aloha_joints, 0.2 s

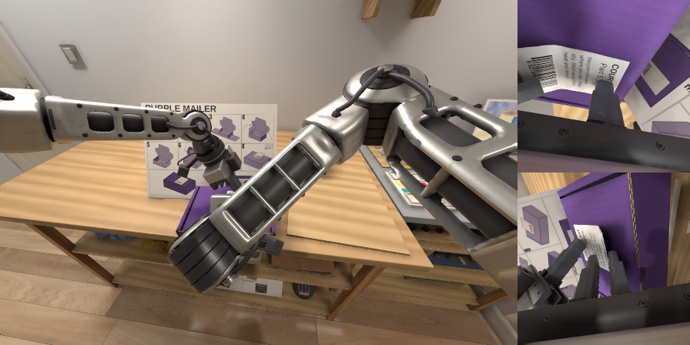R joints 102 0 -111 122 -127 100 44, 389 7 98, 76 -13 -64, -63 11 -77, 14. L joints 105 19 -115 84 -54 54 -50, 472 -11 89, -7 -42 -91, 99 -17 0, 0. Torso joints 379. Base. Head -8 38. Camera 124 -12 425, 78 -11 -62, -14 -99 0
[1.831, 0.339, -2.004, 1.470, -0.935, 0.948, -0.865, 0.00, 1.788, 0.007, -1.939, 2.123, -2.222, 1.742, 0.760, 0.13, 0.379, 0.000, 0.000, 0.000, -0.140, 0.665]

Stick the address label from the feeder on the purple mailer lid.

[1.837, 0.344, -2.008, 1.487, -0.940, 0.947, -0.853, 0.00, 1.799, 0.040, -1.889, 2.123, -2.160, 1.718, 0.711, 0.13, 0.379, 0.000, 0.000, 0.000, -0.138, 0.663]
